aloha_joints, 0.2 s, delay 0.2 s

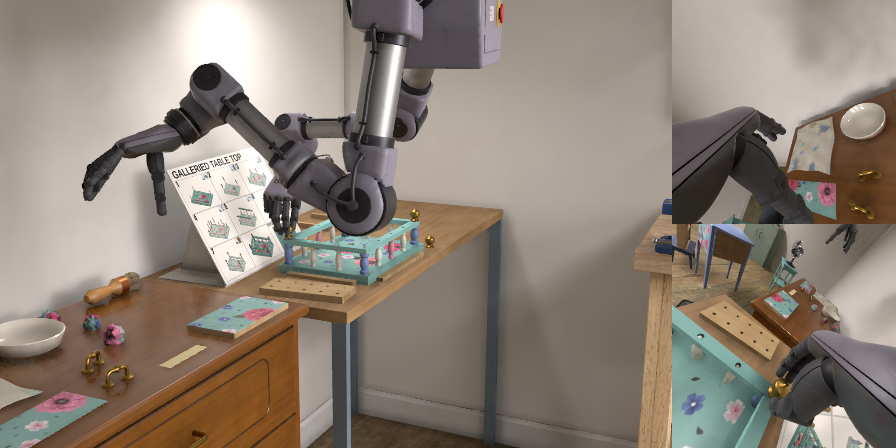R joints 17 29 67 64 -90 -96, 441 -402 112, 0 0 -100, 11 99 0, 28, tips 15 25 124, 22 68 126, 5 69 126, -11 40 66, -27 37 59. L joints 0 8 130 155 87 -164, 466 288 316, 12 34 -93, -88 -40 -26, 96, tips 15 12 123, 26 -105 124, 5 -106 125, -16 -106 122, -40 -102 103. Torso joints 667. Base. Camera -279 1528 604, 29 -93 -23, -96 -29 -1
[0.000, 0.139, 2.269, 2.703, 1.514, -2.865, 1.00, 0.015, 0.012, 0.123, 0.026, -0.105, 0.124, 0.005, -0.106, 0.125, -0.016, -0.106, 0.122, -0.040, -0.102, 0.103, 0.295, 0.500, 1.172, 1.120, -1.571, -1.673, 0.29, 0.015, 0.025, 0.124, 0.022, 0.068, 0.126, 0.005, 0.069, 0.126, -0.011, 0.040, 0.066, -0.027, 0.037, 0.059, 0.667, 0.000, 0.000, 0.000]

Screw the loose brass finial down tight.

[0.001, 0.140, 2.269, 2.704, 1.515, -2.864, 1.00, 0.015, 0.012, 0.123, 0.026, -0.105, 0.124, 0.005, -0.106, 0.125, -0.016, -0.106, 0.122, -0.040, -0.102, 0.103, 0.300, 0.497, 1.166, 1.116, -1.572, -1.668, 0.22, 0.015, 0.028, 0.125, 0.021, 0.062, 0.126, 0.005, 0.063, 0.126, -0.011, 0.040, 0.066, -0.027, 0.038, 0.059, 0.667, 0.000, 0.000, 0.000]
